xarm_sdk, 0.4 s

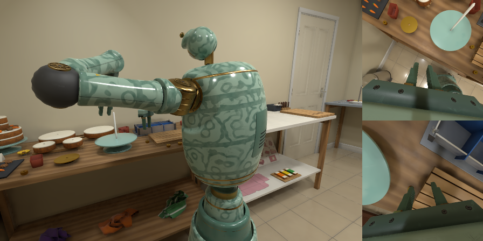R 556 -57 940, 0 1 -100, 20 -98 -1, 42. L 412 305 1107, 40 0 -92, -24 -97 -10, 22. Base. Camera -253 689 1222, 57 -79 -22, -82 -58 -3
right.set_servo_cartesian([556.0, -56.9, 939.8, -179.7, -0.2, 11.6])
right.set_gripper_position(328)
left.set_servo_cartesian([411.5, 304.7, 1107.0, -173.6, -22.5, -16.1])
left.set_gripper_position(167)
base.move(0.0, 0.0, 0.0)

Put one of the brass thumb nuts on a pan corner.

right.set_servo_cartesian([515.2, -4.9, 915.0, -179.2, 0.0, 29.6])
left.set_servo_cartesian([411.4, 304.8, 1107.2, -173.6, -22.6, -16.2])
